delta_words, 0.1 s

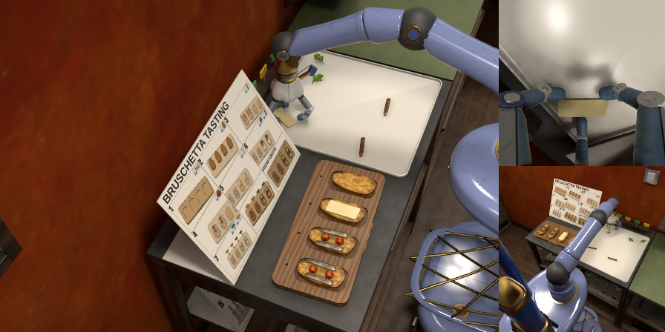R 16 1301 1204, 0 100 0, 12 0 -99, 55, tips 0 -35 136, 31 18 136, -31 18 136. Base. Camera 1309, -6 78 62, 100 7 0

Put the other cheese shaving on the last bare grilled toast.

R down 3 tipaway 0 close 13t500505498i495497498m505497498 B500500500
